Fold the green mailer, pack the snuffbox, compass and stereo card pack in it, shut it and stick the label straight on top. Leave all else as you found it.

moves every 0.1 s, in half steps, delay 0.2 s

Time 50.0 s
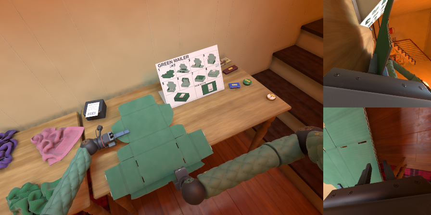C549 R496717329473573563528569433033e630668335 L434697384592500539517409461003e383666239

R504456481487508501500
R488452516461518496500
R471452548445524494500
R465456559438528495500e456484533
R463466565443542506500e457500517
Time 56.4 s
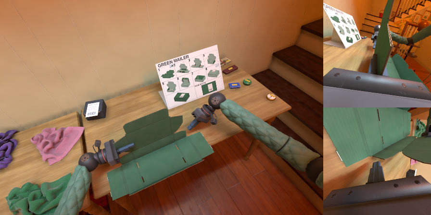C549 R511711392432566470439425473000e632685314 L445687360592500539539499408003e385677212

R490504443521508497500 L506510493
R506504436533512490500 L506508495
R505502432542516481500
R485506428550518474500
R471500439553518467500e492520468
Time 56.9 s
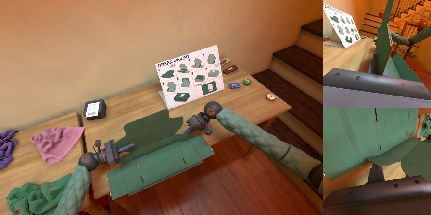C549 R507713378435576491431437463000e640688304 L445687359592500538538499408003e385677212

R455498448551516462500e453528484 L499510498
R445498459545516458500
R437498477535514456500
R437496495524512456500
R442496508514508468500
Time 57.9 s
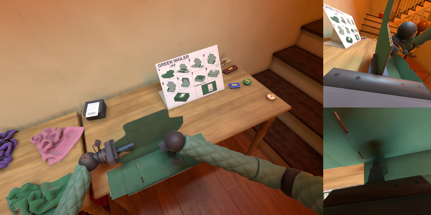C549 R485713368482589542408500460000e612695308 L445687359592500539539499408003e385677212

hold
hold
R509490490 L503510497
R518480477
R533466461
R545456449498500501500
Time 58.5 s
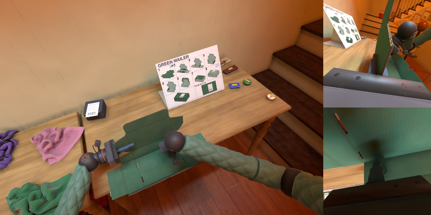C549 R486712367482589542408500460000e613695307 L445687359592500539539499408003e385677212

R561448445490500498500
R572444446483502492500e536490502
R580452445478502490500e538488501
R590460442478502490500
R587486435
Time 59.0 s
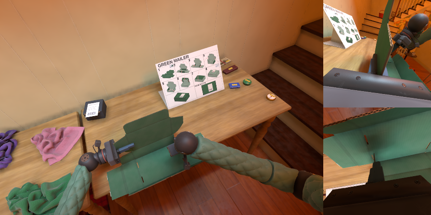C549 R501699354485593535408500461000e624694305 L445687359592500539539499408003e385677212

R583514426502502499500
R574538425511502504500
R563548435511500506500
R535554471508498503500
R508562508504494498500
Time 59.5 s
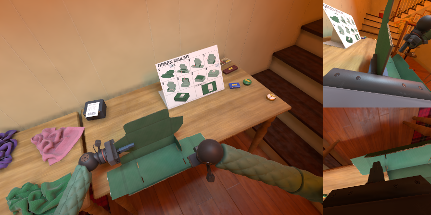C549 R522701336486593533408500462000e648691289 L445687359592500539539499408003e385677212

R490544537504476489500
R488520551508456483500e503466575
R485498550509436476500
R483488540511424471500
R476484530512414468500
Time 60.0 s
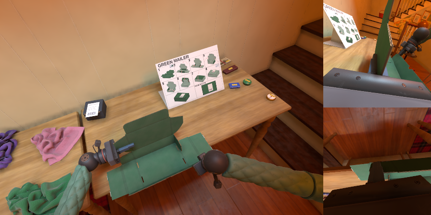C549 R523712342485592535419509442000e652684299 L445687359592500539539499408003e385677213

R471486524512414468500
R466484517514414468500
R465484509517416469500
R464486503517414469500
R461490496517416469500
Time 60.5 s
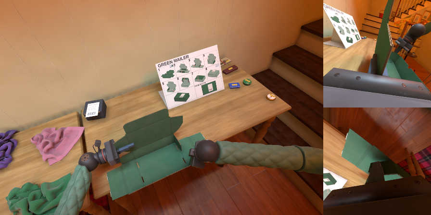C549 R516709349486592535489534407000e647671323 L445687359592500539539499408003e385677212

R460492489518416468500
R461494482520414467500
R466498478520414467500 L502510495
R470502472519416465500
R475504468519416465500
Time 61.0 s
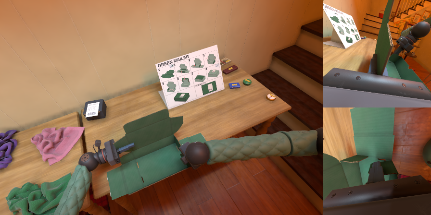C549 R505707347484590540567540437000e638660338 L445687359592500539539499408003e385677212

R477506464519416463500
R484508468518428468500e464462542
R490508472515440474500
R497504484508466483500
R500500491
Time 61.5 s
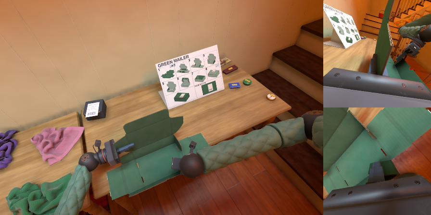C549 R499709339482588543598518506000e630651349 L445687359592500539539499408003e385677212

R501498497500498500500
hold
hold
hold
hold
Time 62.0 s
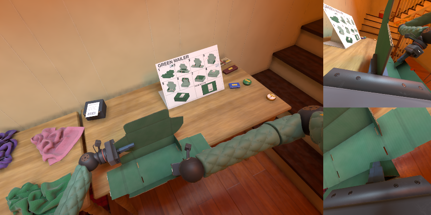C549 R499710338481588543598513516000e629650350 L445687359592500539539499408003e385677212

hold
R499500498
hold
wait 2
R503482507 L504510494
R505464517500502500500 L503510492
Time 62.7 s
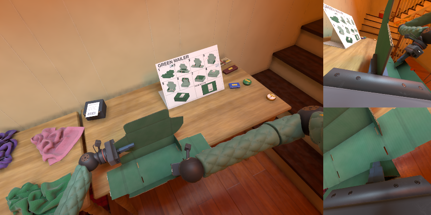C549 R499710338482588543598513516000e629651350 L445687359592500539539499408003e385677212

R515446524501510506500 L504510489
R530440524499520513500 L504510489
R552446514501540526500 L504510489
R569460502502556539500 L505510491
R583482496504562549500
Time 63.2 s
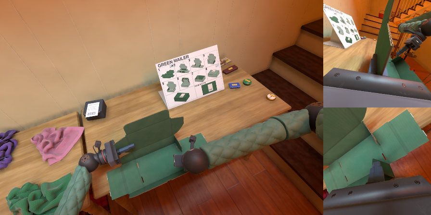C549 R505698343480586546597522500000e638646349 L446687358592500539539499408003e385677211

R590506495507562554500e616510420
R589532498510554557500e613498419
R589552498513550558500e609498410
R588560496515546559500e599504403
R586562497515544559500e583506406
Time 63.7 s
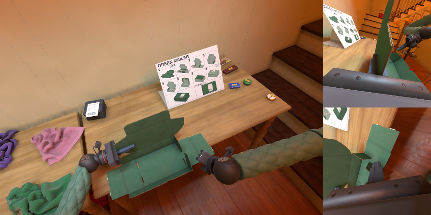C549 R528701343470571564564565458000e667648328 L446687358592500539539499408003e385677211

R573572502513538549500e554514424
R552584508510528537500e522524446
R524594520508518523500
R502598530
R487574545
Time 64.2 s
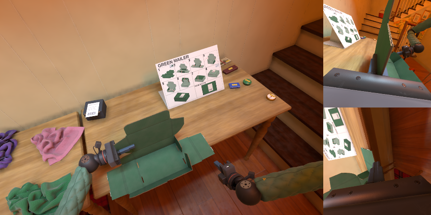C549 R544723345467550580519586453000e680653310 L446687358592500539539499408003e385677211

R478532558
R478496558498498501500e478498529
R485472544496498502500e491484530
R494454525495496504500e508470523
R500442509493494510500
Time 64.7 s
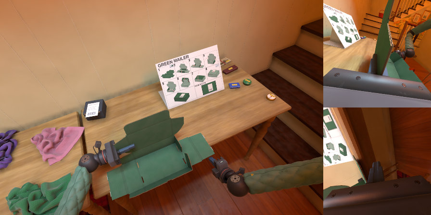C549 R540730358467550580518586453000e675656313 L446687358592500539539499408003e385677211

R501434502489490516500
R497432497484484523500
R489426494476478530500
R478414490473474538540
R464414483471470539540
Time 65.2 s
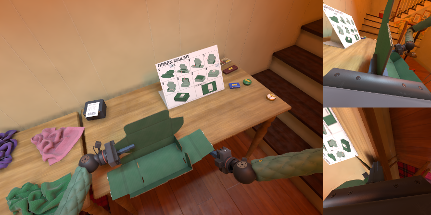C549 R538714359449553568510582443000e684641316 L446687358592500539539499408003e385678211

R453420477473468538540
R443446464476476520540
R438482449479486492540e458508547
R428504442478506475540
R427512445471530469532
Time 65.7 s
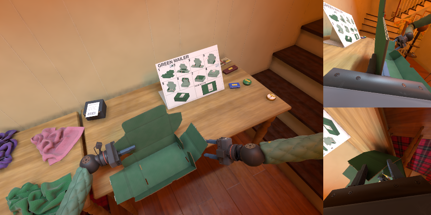C549 R526699352427554542508568427077e686631320 L446689357592500539539498408007e386678210

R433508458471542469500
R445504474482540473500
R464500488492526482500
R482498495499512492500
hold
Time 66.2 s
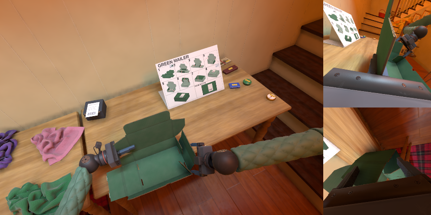C549 R511701343455577546500551414109e661650332 L446689357593501537538498407003e385677211

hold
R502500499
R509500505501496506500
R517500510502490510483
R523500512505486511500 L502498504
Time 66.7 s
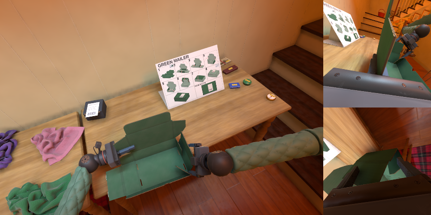C549 R512701344454576546500552414109e660651332 L446689357593501538538498407003e385677211

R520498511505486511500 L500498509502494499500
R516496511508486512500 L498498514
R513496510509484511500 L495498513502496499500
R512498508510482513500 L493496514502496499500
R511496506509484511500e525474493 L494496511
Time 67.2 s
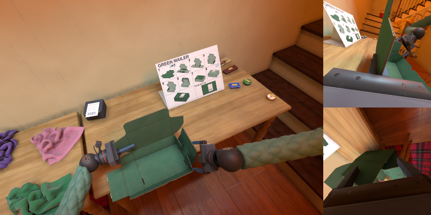C549 R516700346442569543505556417103e672643328 L445689360592500540540498408003e386678212

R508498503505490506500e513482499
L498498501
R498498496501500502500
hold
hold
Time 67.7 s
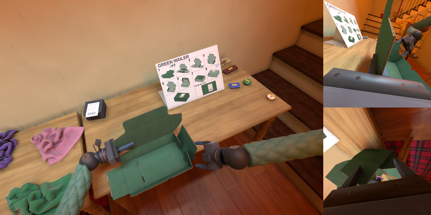C549 R517700348435564541508560420092e676639326 L444689362591500541541498409003e386678213

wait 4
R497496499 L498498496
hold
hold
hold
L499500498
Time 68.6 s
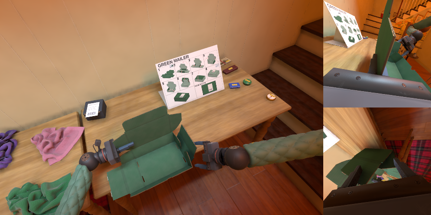C549 R517700348435563542508560420092e676639326 L444689362591500541541498409003e386678213

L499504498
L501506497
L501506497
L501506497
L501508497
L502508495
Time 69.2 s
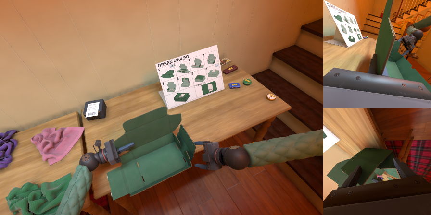C549 R517700348435563542508560420092e676639326 L444690362591500541541498409003e387678213

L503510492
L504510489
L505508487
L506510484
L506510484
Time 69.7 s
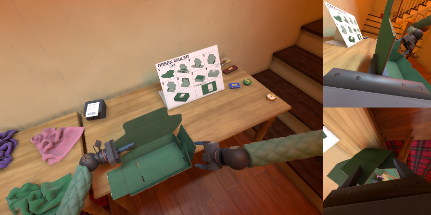C549 R517700348435563542508560420092e676639326 L444690361591500541541499409003e387678212

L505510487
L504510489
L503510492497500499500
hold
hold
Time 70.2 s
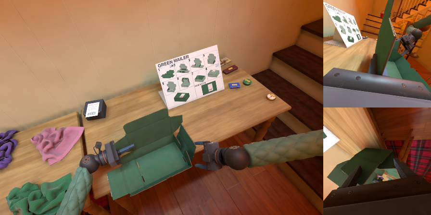C549 R517700348435563542508560420092e676639326 L445689359591500541541499409003e387679211

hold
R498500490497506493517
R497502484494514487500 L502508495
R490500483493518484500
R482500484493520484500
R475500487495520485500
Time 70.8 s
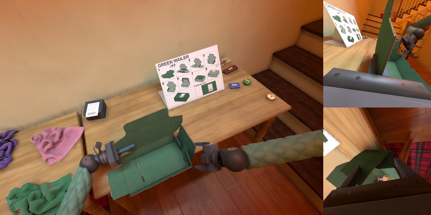C549 R516701345443570544505557418109e671643328 L445689359591500541541499409003e387679211

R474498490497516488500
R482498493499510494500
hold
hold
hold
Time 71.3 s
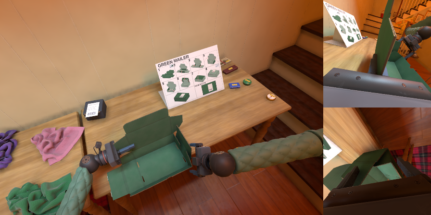C549 R512701344455575549500554416109e661651331 L445690359591500541541499409003e386678211

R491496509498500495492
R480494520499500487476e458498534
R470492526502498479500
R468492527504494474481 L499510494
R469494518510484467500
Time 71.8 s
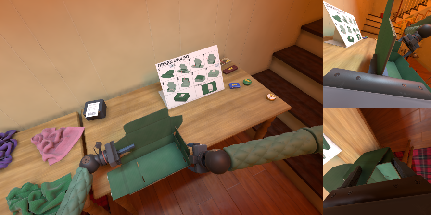C549 R508701347461578549505554416085e654651336 L445689359591500541541499409003e387678211

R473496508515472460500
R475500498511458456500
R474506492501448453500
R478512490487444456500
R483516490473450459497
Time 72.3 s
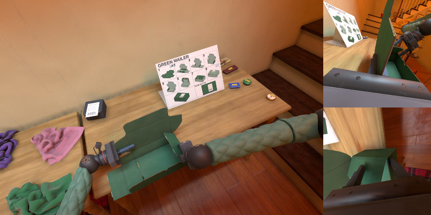C549 R502700349477586546548551429074e637647349 L445689359591500542542499409003e387679211

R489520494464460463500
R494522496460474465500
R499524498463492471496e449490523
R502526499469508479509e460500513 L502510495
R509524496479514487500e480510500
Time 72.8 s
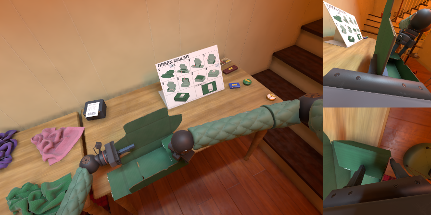C549 R500705348499599514578509438070e624640358 L445690359591500542542499409003e387679210

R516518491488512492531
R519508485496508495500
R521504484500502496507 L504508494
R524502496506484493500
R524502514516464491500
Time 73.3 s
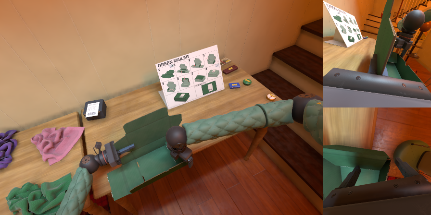C549 R503709345507600504573497432107e623641357 L445690359591500542542499409003e386678210

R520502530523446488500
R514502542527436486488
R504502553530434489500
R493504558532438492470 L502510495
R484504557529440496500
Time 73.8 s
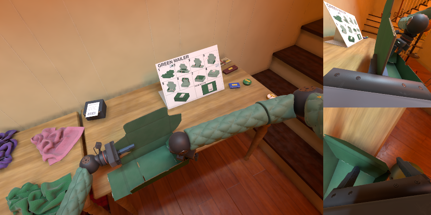C549 R506710354508595529597499474095e622633361 L445690359591500542542499409003e387678210

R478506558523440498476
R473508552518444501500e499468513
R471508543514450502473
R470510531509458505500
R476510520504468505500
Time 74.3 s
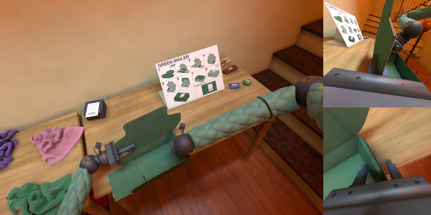C549 R499712368488588547597499526032e623624365 L445690359590500543543499410003e387679210

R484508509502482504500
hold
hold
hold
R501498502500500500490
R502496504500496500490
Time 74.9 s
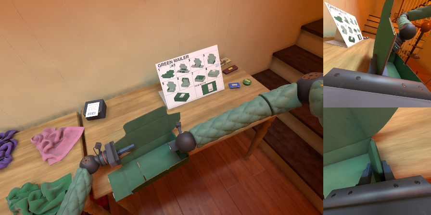C549 R496714370479586546591500541030e624623365 L445690359590499543543499410003e387679210

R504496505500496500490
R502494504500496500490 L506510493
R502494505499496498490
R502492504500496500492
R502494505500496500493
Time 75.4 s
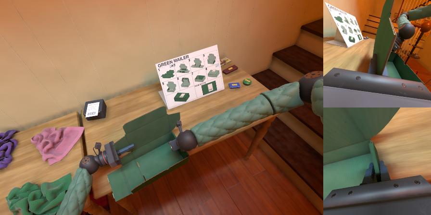C549 R497713372477587544589501545014e626621365 L444690359590499543543499410003e387679210

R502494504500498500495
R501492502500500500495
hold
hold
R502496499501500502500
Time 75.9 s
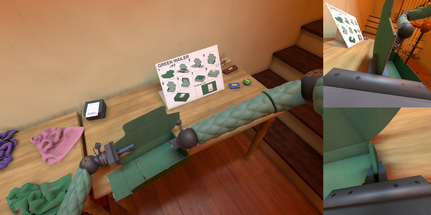C549 R497713373477587544588500547009e626620365 L444690359590499543543499410003e387679209

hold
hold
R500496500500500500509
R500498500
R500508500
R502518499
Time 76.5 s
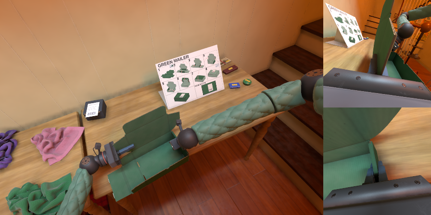C549 R497713373477587544588500548009e626620365 L445690359590499543543499410003e387679210

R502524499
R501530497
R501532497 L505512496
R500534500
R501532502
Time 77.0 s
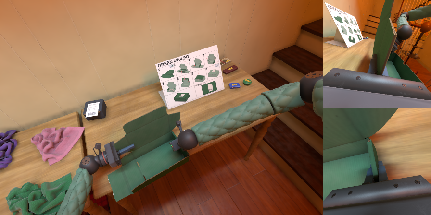C549 R497717372478588542588500548010e625622365 L445690359590499543543499410003e387679210

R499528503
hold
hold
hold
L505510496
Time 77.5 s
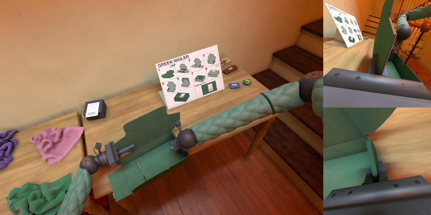C549 R497717372479589540588500548010e625622365 L445690359590499543543499410003e387679210

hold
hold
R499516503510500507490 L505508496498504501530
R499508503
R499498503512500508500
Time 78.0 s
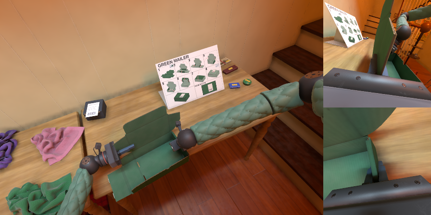C549 R497718372479590539588500548010e625621365 L445690359590499543543498410011e387679210

R501490502 L499494494
L485492485
R502496495 L464492474
L440494463
L423496455501500502500
